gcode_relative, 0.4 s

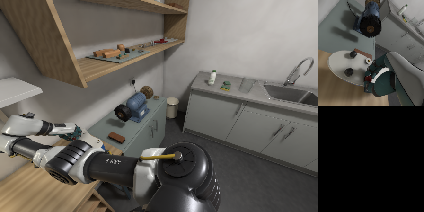R 612 -264 1024, 0 -2 -100, -35 -94 1, 10, tips 15 33 124, 24 56 125, 7 59 126, -11 43 56, -22 41 51. Base. Camera 31 -84 1535, 31 -74 -60, -92 -39 1

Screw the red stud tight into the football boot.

G91 G1 X0.3 Y0.0 Z0.4 A-0.1 B0.2 C9.7 S24.6
M100 (thumb) -0.7 -10.4 1.1
M100 (index) 1.0 11.0 1.2
M100 (middle) 0.0 12.7 0.1
M100 (ring) 0.0 -2.9 3.0
M100 (little) -0.4 -1.0 1.0
